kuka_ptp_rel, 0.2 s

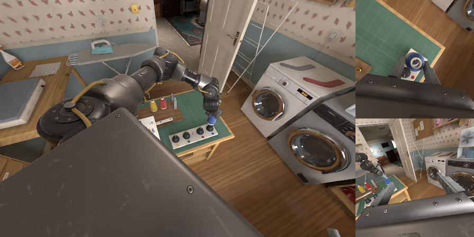R joints -36 26 40 136 -41 7 -133, 371 -360 1167, 88 47 -7, 47 -88 0, 110. L joints 80 28 -108 90 -52 -29 -40, 615 203 987, 42 -4 -91, -10 -99 -1, 45. Torso joints 926. Base. Head 43 54. Camera 104 49 1612, 43 40 -81, 68 -73 0

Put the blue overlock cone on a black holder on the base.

L: PTP_REL {A1 -0.43, A2 -1.02, A3 0.03, A4 -0.94, A5 0.47, A6 0.03, A7 -0.68}
L: GRIP(33.8)
